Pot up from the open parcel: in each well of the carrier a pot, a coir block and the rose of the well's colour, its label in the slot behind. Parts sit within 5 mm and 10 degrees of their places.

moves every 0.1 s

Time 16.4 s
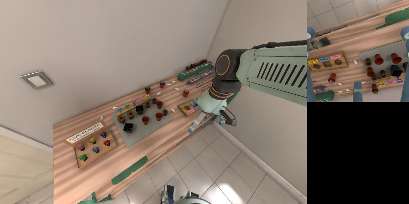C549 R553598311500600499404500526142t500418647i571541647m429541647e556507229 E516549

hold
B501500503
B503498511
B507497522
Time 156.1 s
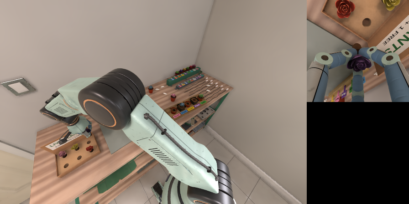C546 R407639323497599510430490570004t500490646i509505646m492505646e481539290 E467546

R546481520499496499500t500502499i496498498
R548488522500496500500m504499499
R549492523500496499500m504499498
R550496523499496499500i495498497
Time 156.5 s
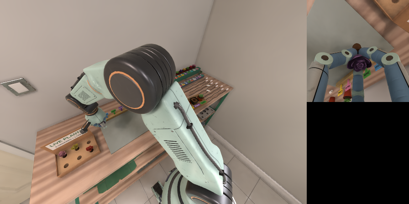C546 R428634333496599509425491566004t500490646i509505646m492505646e496527292 E467546

R549499522499496499500m504498498
R549500522500496499500
R550500523500495499500
R550500523499495499500
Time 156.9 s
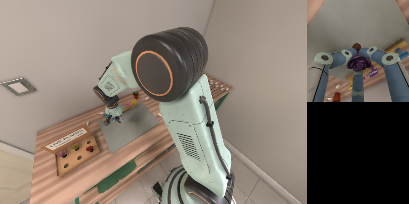C546 R447634341495600508421491561004t500490646i509505646m492505646e508521294 E467546

R550500523499495499500
R550500523500495499500
R550500523500495499500
R549500522500495499500
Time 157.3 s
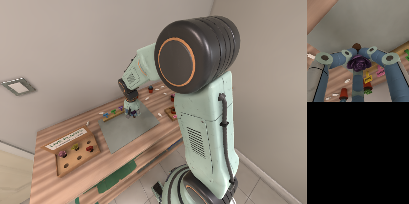C546 R469634351495600507417492555004t500490646i509505646m492505646e518518295 E467546

R550500523500495499500
R550500523499495499500
R550500523499495499500
R550500523500495499500
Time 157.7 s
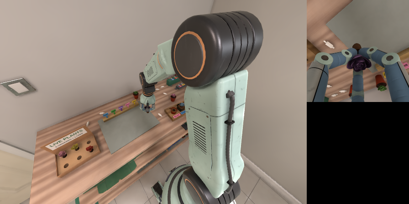C546 R494634363494600505412493548004t500490646i509505646m492505646e525517297 E467546

R550500523500495499500
R549500522500495499500
R549500523500495499500
R550500523500495499500
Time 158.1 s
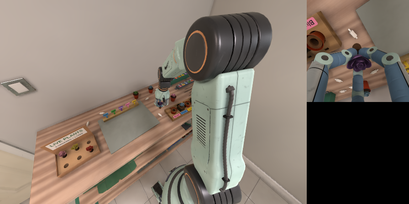C546 R513634372494600504409493542004t500490646i509505646m492505646e531518301 E467546

R550500523499495500500
R549500523499495500500
R549500522500495499500
R549500522500495499500
